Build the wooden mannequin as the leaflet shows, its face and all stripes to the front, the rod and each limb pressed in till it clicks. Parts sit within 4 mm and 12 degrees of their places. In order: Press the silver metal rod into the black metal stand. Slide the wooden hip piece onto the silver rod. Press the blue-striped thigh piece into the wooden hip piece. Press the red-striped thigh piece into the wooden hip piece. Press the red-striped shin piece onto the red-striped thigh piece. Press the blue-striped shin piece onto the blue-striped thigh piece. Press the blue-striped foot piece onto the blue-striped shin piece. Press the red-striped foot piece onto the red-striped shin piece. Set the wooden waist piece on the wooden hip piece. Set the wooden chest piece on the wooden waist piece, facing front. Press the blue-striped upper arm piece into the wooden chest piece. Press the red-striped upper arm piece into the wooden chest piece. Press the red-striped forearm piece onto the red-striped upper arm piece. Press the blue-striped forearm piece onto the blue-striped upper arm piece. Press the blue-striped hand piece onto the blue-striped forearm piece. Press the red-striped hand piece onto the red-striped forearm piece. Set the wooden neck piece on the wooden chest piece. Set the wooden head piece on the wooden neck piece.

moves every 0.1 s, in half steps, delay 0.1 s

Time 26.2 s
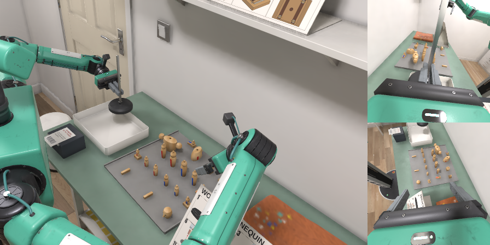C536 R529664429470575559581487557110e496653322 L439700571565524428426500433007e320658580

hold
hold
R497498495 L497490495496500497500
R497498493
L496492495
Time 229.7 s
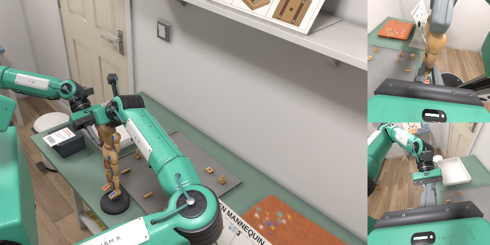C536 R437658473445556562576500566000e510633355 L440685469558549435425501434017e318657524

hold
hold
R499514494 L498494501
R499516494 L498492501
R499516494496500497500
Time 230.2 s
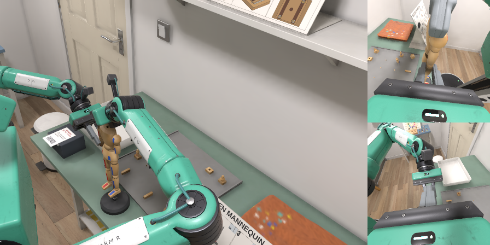C536 R437659473445555563576500565000e510633355 L440684469558549435425501434017e318657524

hold
hold
R501506493 L497496499
R501494493 L497498499
R500480496 L498502501
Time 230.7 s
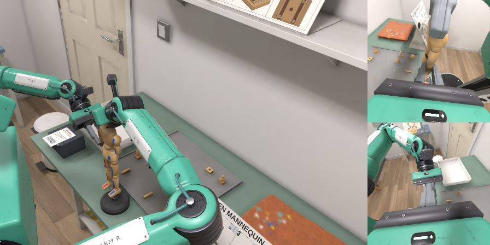C536 R437659473446556563576501565000e510633355 L440684469558549435425501434016e318657524

R500468496 L497506499
R498476496
L498502496
L499500498501500502500
L499500498
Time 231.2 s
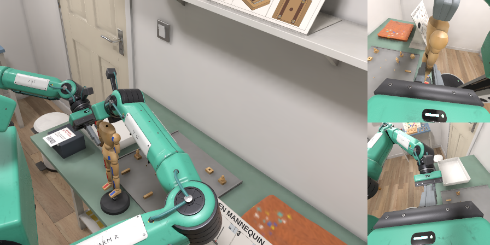C536 R437655472446557562576501565000e509630355 L440685469558549435425501434017e317657523

hold
hold
hold
L498496496500498500500
L498492496500496500500e497504499
L498492496500496500500e497508499
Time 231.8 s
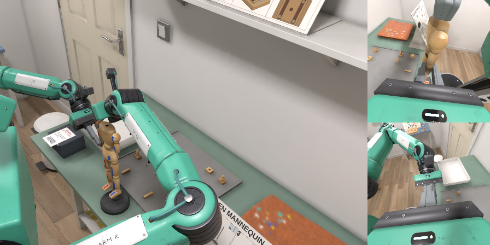C536 R437655473446557562576501565000e509630355 L440685469558549435426500433017e317657523

L498496496500498500514
R498498496 L498498496
hold
hold
hold
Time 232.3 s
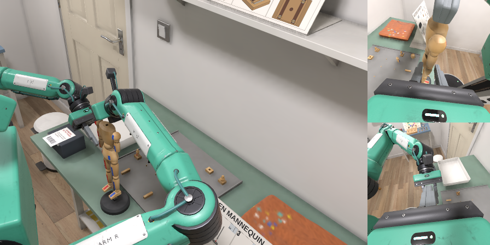C536 R437654472446557562576501565000e509630355 L440684469559549436426500432031e317658523

hold
R519490489500504500500
R543484478503508501500
R568482466503510501500
R584488458503512501531
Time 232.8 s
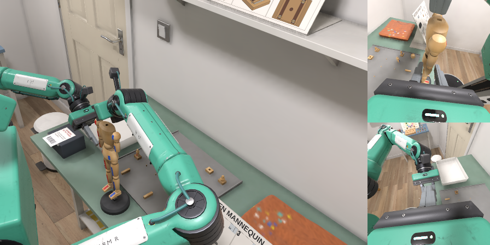C536 R443653470448556564578500563000e511631348 L440684469559549436426500432031e317658523

R594504456503514501500
R597522457503516501500e521528424
R591540459503516501500e519534427
R588550461504514503500e516542431
R583564465504514503500e514554440
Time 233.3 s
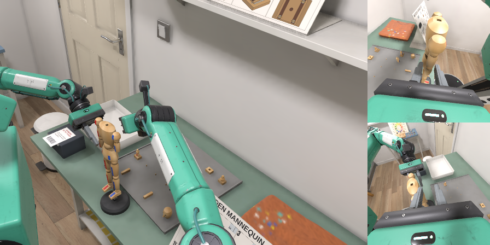C536 R465656461456554571585500553031e516636332 L440684469559549436426500432031e317657523

R577568471505514502500e511554444
R565572478505514502500 L496498502
R552570489504512503500 L490498507
R533562504503510501500 L480498518
R518550514503508501500 L472498529502500499500
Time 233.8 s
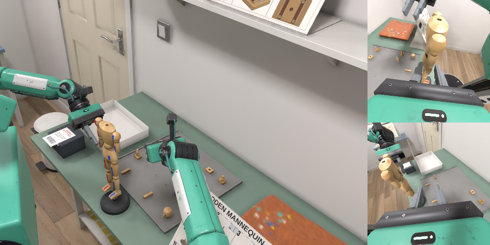C536 R485676455464550579591501541031e519651319 L439684470559549436426500432031e314657521

R503532516503506501500 L473500537503500501500
R496518515 L485504538506500504500
R495508513 L512512534508500507500
R495506509 L536518529511502508500
R499502503 L564526523512502512500
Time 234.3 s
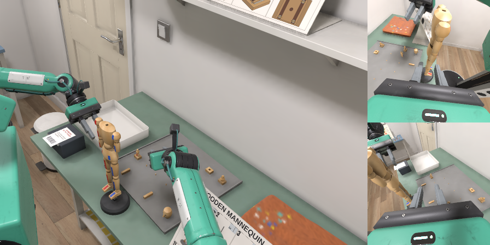C536 R486682459466549581592500538031e519653322 L436685479558553438426501432031e311657519

R500500500 L582534514515500513489
L594540502518500514500
L598542496520500515500
L599542489518500516500
L597542485518500514500e643514532
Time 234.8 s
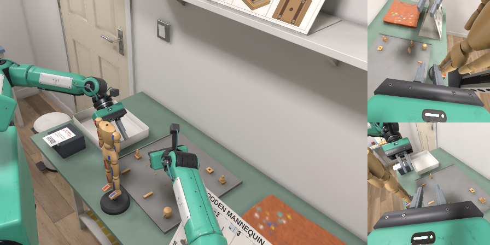C536 R486683460466549580592500538031e519653323 L457695483550567445425501433020e339660533

L594544480518502514500
L594544478519502513500
L594548474518500514500
L594548474518500514500
L589552473518500514500
